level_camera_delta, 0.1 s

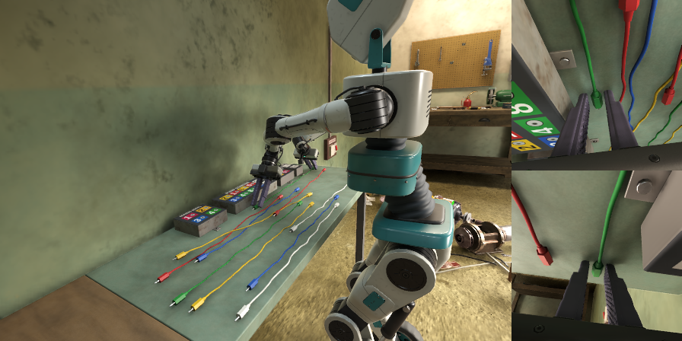R 310 433 1569, 39 70 59, -83 0 55, 22. L -23 433 1054, -33 79 -52, 84 0 -54, 22. Base. Camera 450, -2 27 96, 100 7 0

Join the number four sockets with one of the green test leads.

R500502500500500500478 L500501500500500500478 B500500500
